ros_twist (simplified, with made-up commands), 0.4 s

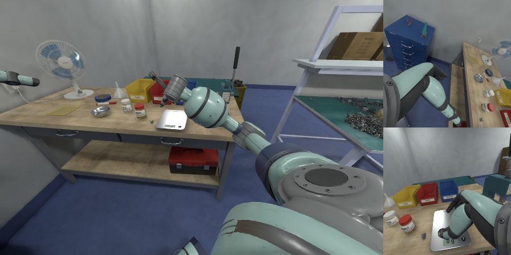R 628 -322 179, 65 18 -74, 38 -92 12, 31, tips 15 15 125, 15 79 125, 6 43 74, -10 40 66. L 501 65 343, 54 -61 -57, -48 -79 39, 96, tips 15 12 123, 21 -106 124, 4 -106 125, -13 -107 122. Camera 115 -56 433, 63 -52 -58, -63 -78 1

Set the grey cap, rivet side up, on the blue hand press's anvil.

right_twist: {linear: {x: 0.170, y: 0.085, z: -0.131}, angular: {x: 0.07, y: 0.44, z: -0.41}}
right_gripper: {position: 0.031}
right_thumb: {thumb_x: 0.000, thumb_y: 0.000, thumb_z: 0.000}
right_index: {index_x: 0.000, index_y: 0.000, index_z: 0.000}
right_middle: {middle_x: 0.000, middle_y: 0.000, middle_z: 0.000}
right_ring: {ring_x: 0.000, ring_y: 0.000, ring_z: 0.000}
left_twist: {linear: {x: 0.000, y: 0.000, z: 0.000}, angular: {x: 0.00, y: 0.00, z: 0.00}}
left_gripper: {position: 0.096}
left_thumb: {thumb_x: 0.000, thumb_y: 0.000, thumb_z: 0.000}
left_index: {index_x: 0.000, index_y: 0.000, index_z: 0.000}
left_middle: {middle_x: 0.000, middle_y: 0.000, middle_z: 0.000}
left_ring: {ring_x: 0.000, ring_y: 0.000, ring_z: 0.000}
